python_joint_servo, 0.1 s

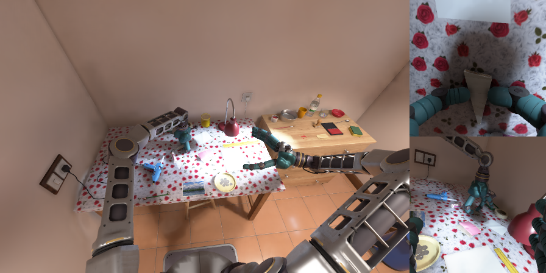R joints 60 45 18 97 55 75 -74, 654 -358 973, 47 88 -7, 86 -43 29, 202, tips 0 -119 232, 37 116 235, 0 116 235, -37 116 235. L joints 12 79 46 55 103 -70 -118, 914 68 747, 11 4 -99, -91 -39 -12, 28, tips 0 31 208, 37 -163 207, 0 -25 211, -37 -163 208. Torso joints 26. Camera 58 -12 1730, 69 -7 -72, -11 -99 0
right.servo_j([1.047, 0.783, 0.312, 1.696, 0.952, 1.314, -1.295])
right.gripper.move(0.202)
right.move_thumb(0.000, -0.119, 0.232)
right.move_index(0.037, 0.116, 0.235)
right.move_middle(0.000, 0.116, 0.235)
right.move_ring(-0.037, 0.116, 0.235)
left.servo_j([0.204, 1.383, 0.808, 0.967, 1.796, -1.229, -2.066])
left.gripper.move(0.028)
left.move_thumb(0.000, 0.031, 0.208)
left.move_index(0.037, -0.163, 0.207)
left.move_middle(0.000, -0.025, 0.211)
left.move_ring(-0.037, -0.163, 0.208)
torso.move(0.026)

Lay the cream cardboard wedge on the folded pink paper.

left.gripper.move(0.013)
left.move_thumb(0.000, 0.030, 0.207)
left.move_index(0.037, -0.153, 0.215)
left.move_middle(0.000, -0.020, 0.209)
left.move_ring(-0.037, -0.153, 0.216)
